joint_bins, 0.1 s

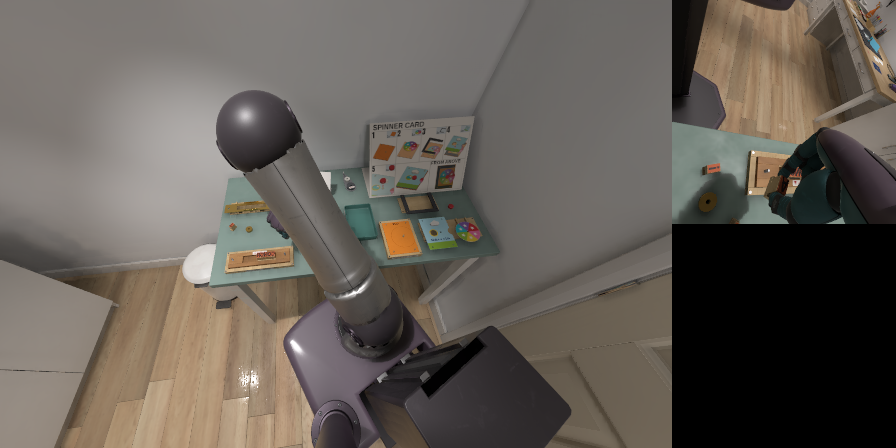R joints -16 37 -29 106 -137 -68 15, 435 20 135, 16 -7 -99, -58 80 -15, 6, tips 15 33 124, 15 63 125, 7 45 62, -10 43 56, -22 42 51. Torso joints 720. Base. Head -32 56. Camera 2 116 794, 47 -30 -83, -53 -85 0

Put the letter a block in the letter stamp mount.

120 133 135 119 122 127 128 0 128 128 128 128 128 128 128 128 128 128 128 128 128 128 128 128 128 128 128 128 128
